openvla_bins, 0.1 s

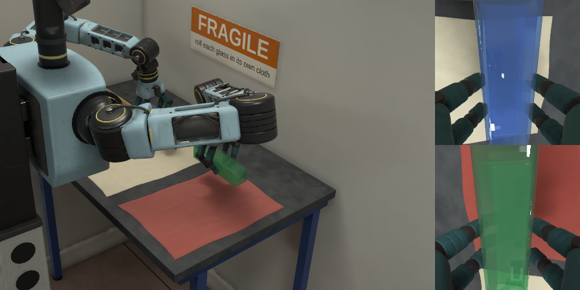R 7 45 1514, 11 79 61, -77 45 -45, 41, tips 19 -27 130, 19 29 131, -19 29 131, -19 -27 130. L -198 -91 1726, 6 81 59, 77 -41 49, 40, tips 19 27 130, 19 -29 131, -19 -29 131, -19 27 131. Base. Camera 896, 5 -86 -50

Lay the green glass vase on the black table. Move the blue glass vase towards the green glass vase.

126 140 123 128 128 128 59 128 128 128 128 128 128 128 128 128 128 128 128 126 141 122 128 128 128 58 128 128 128 128 128 128 128 128 128 128 128 128 128 128 128
